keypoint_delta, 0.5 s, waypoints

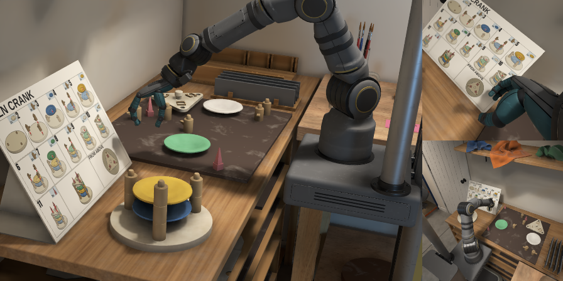R -122 589 1507, -2 98 -18, -99 0 12, 38, tips 13 14 104, 18 65 105, 3 65 105. Base. Camera 1589, 2 39 92, 100 -6 0

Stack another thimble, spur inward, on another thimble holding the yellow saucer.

R468523687488505501501504559t500500500i500500500m500500500 B500500500
